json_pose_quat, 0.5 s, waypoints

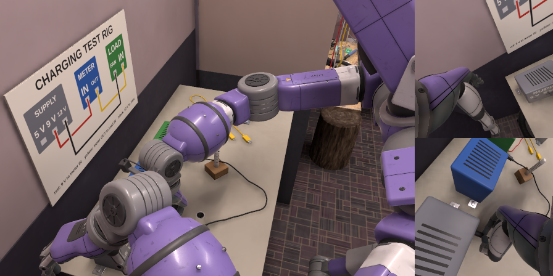R 545 136 26, 7 56 -83, -14 -82 -56, 0, tips 15 38 106, 19 53 109, 6 45 64, -10 42 56. L 569 335 193, 0 0 -100, -99 -17 0, 96, tips 15 12 123, 21 -106 124, 4 -106 125, -13 -107 122. Base. Camera 295 587 732, 22 -74 -64, -96 -28 0
{"right": {"position": [0.545, 0.136, 0.026], "rotation": [0.293, -0.953, 0.080, -0.014], "gripper": 0.000, "thumb": [0.015, 0.038, 0.106], "index": [0.019, 0.053, 0.109], "middle": [0.006, 0.045, 0.064], "ring": [-0.010, 0.042, 0.056]}, "left": {"position": [0.569, 0.335, 0.193], "rotation": [0.001, -0.764, 0.645, -0.001], "gripper": 0.096, "thumb": [0.015, 0.012, 0.123], "index": [0.021, -0.106, 0.124], "middle": [0.004, -0.106, 0.125], "ring": [-0.013, -0.107, 0.122]}, "base": [0.000, 0.000, 0.000]}

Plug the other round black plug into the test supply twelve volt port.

{"right": {"position": [0.548, 0.134, 0.029], "rotation": [0.293, -0.952, 0.081, -0.018], "thumb": [0.018, 0.045, 0.102], "index": [0.021, 0.044, 0.104], "middle": [0.006, 0.045, 0.063], "ring": [-0.010, 0.043, 0.056]}, "left": {"position": [0.571, 0.335, 0.193], "rotation": [0.001, -0.764, 0.645, 0.000]}}
